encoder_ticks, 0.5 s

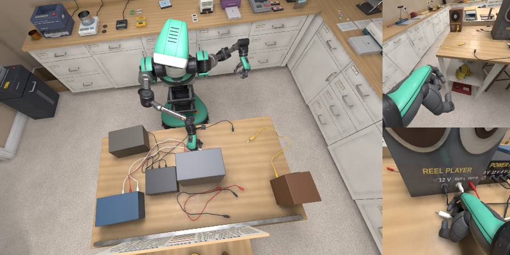R joints 120 2 -101 63 62 -61 112, 731 109 -3, 24 44 -86, 87 -49 -1, 14, tips 17 27 107, 17 67 108, 7 43 74, -10 40 66, -21 39 59. L joints 141 143 -63 133 110 -97 39, 250 448 125, 26 -41 -88, -82 -57 3, 17, tips 17 -24 106, 17 -69 108, 6 -43 74, -10 -40 66, -22 -39 60. Torso joints 100. Base. Camera 1083 74 1110, -43 -1 -90, 10 99 -5
3408,2072,895,2761,2758,1349,3318,14,17,27,107,17,67,108,7,43,74,-10,40,66,-21,39,59,3655,3671,1333,3564,3297,946,2488,17,17,-24,106,17,-69,108,6,-43,74,-10,-40,66,-22,-39,60,100,0,0,2048

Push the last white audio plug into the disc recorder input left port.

3409,2071,897,2760,2761,1348,3314,6,18,32,107,18,61,108,7,44,73,-10,40,66,-21,39,59,3655,3671,1334,3563,3297,946,2488,17,17,-25,106,17,-69,107,6,-43,74,-10,-40,65,-22,-39,60,100,0,0,2048
